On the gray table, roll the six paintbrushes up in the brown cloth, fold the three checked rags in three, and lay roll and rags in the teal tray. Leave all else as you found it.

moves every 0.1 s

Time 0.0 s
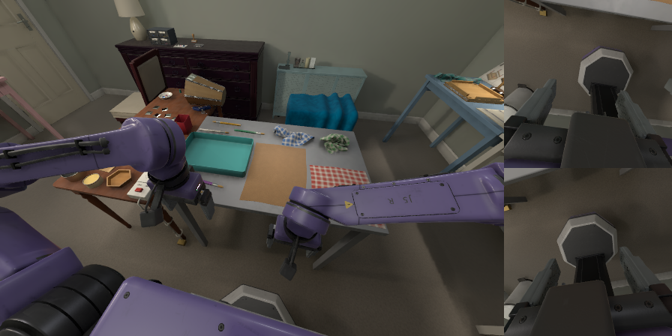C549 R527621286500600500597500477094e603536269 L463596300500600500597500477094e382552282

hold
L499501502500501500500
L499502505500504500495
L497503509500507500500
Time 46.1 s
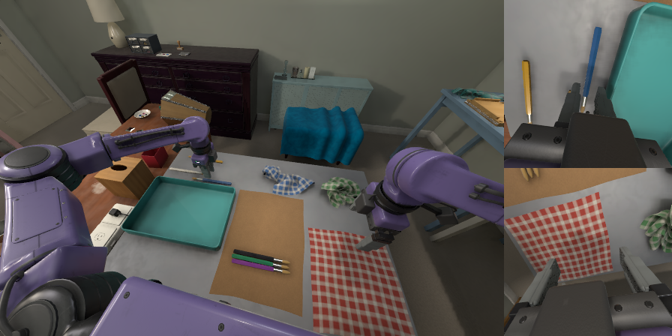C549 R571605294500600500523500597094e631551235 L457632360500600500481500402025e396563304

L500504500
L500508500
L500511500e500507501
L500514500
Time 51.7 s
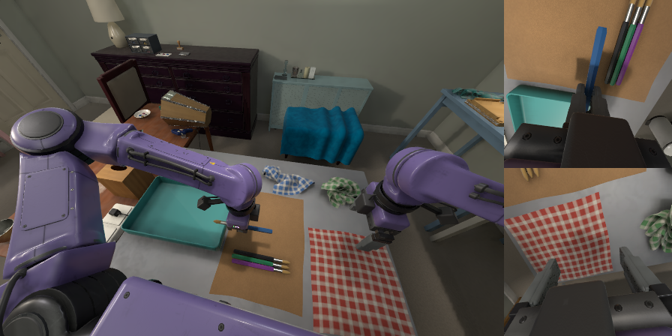C549 R571605294500600500523500597094e631551235 L496622298499600501482501402012e416547311

L526504457e543490510
L524513461
L520523468
L513531480
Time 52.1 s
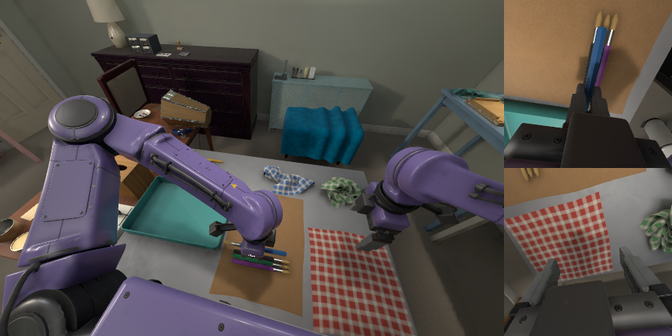C549 R571605294500600500523500597094e631551235 L504626285499600501482501402012e431544315

L506532490e520516509
L502528497e510518508
L500522499
L501515499
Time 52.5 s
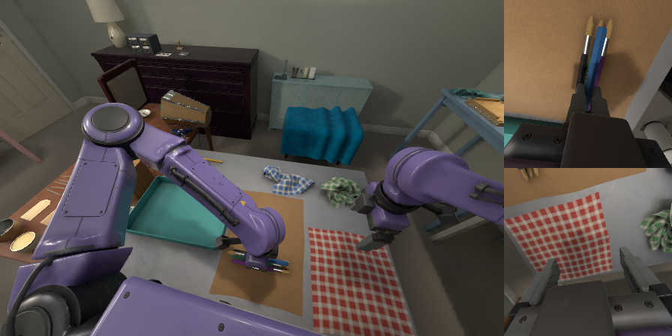C549 R571605294500600500523500597094e631551235 L506636282500600500482500402012e437549318

L503510497
L504506495
L504505495
L503503497
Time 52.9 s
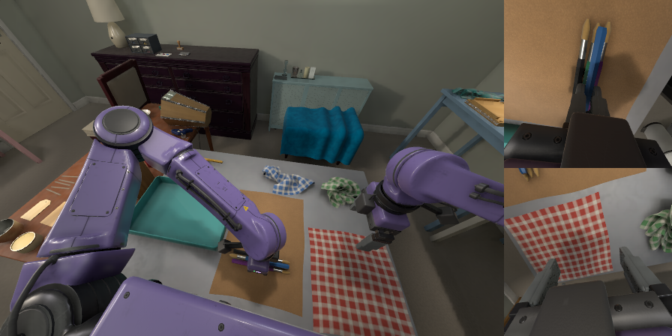C549 R571605294500600500523500597094e631551235 L507639281500600500482500402012e440551318

L502502498
hold
hold
hold
L500501500
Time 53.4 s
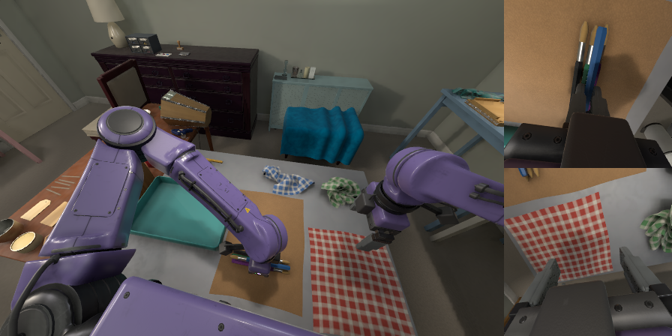C549 R571605294500600500523500597094e631551235 L508639280500600500482500402012e441551319

hold
L500503500
L500503499500501500500
L500504499
